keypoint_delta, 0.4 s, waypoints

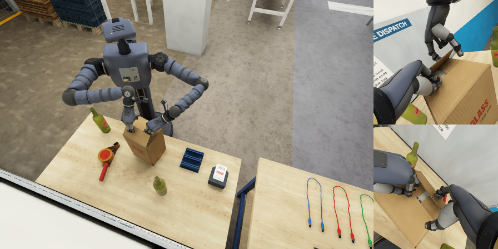R -319 944 617, 3 99 12, -18 12 -98, 76, tips 15 1 125, 24 92 125, 6 92 125, -10 40 66, -21 39 59. L -233 979 594, -44 89 -7, 75 42 51, 0, tips 14 -43 123, 24 -48 125, 6 -52 125, -10 -41 61, -21 -40 55. Base. Camera 1320, 1 84 55, 100 -1 0

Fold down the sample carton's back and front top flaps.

R506536521494514467495491474t500500500i500497500m500499500r500500500l500500500 L500501500501499500501499500t504478491i497508496m499511494r500499497l500499498 B500500500
